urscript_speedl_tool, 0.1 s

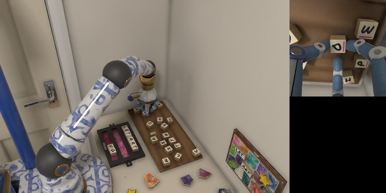R 4 904 1033, -1 100 0, 4 0 100, 30, tips 0 -22 147, 20 12 147, -20 11 146. Camera 934, -1 62 79, 100 1 0

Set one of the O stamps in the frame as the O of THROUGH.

speedl(in_tool([0.000, 0.000, 0.000, 0.00, 0.00, 0.00]), a=5)
rq_move(234)
set_thumb([0.000, 0.000, 0.000])
set_index([0.000, 0.000, 0.000])
set_middle([0.000, 0.000, 0.000])
